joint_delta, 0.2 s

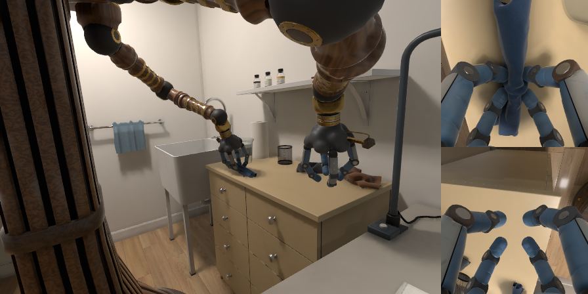R joints 78 67 -109 111 59 -66 -96, 614 -363 254, 24 14 -96, -71 70 -7, 40, tips 0 -30 179, 30 0 179, 0 30 178, -30 0 178. L joints 48 69 -121 108 37 -65 -55, 633 168 176, 34 0 -94, 67 70 24, 30, tips 0 26 178, 24 0 178, 0 -24 178, -26 0 178. Torso joints 462. Base. Camera 0 -781 494, 48 86 -18, 86 -50 -7

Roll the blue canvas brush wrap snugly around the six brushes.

R500500500500500500500499t500500500i500500500m500500500r500500500 L495503505492526501488517t500508500i509501501m499490501r493499501
